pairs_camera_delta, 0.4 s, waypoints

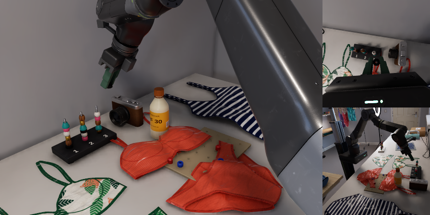R -155 -74 884, -43 69 59, 45 -40 80, 19. Base. Camera 526, -1 -90 -45

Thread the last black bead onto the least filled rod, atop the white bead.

position x=-30 y=+42 z=+24 rotation rx=+0.1 ry=-0.1 rz=+0.3 grip=-19 | base forward=+0 left=+0 turn_left=+0.0
